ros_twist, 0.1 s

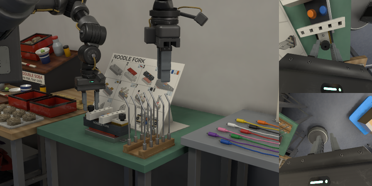R 440 -401 350, -1 0 -100, -17 -99 0, 28. L 408 255 100, 0 0 -100, -100 -4 0, 34. Base. Camera 65 -1295 549, 32 92 -24, 94 -33 0

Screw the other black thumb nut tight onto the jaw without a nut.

right_twist: {linear: {x: 0.000, y: 0.000, z: 0.000}, angular: {x: 0.00, y: 0.00, z: 0.00}}
right_gripper: {position: 0.028}
left_twist: {linear: {x: 0.000, y: 0.000, z: 0.000}, angular: {x: 0.00, y: 0.02, z: 2.22}}
left_gripper: {position: 0.034}
cmd_vel: {linear: {x: 0.000, y: 0.000}, angular: {z: 0.00}}
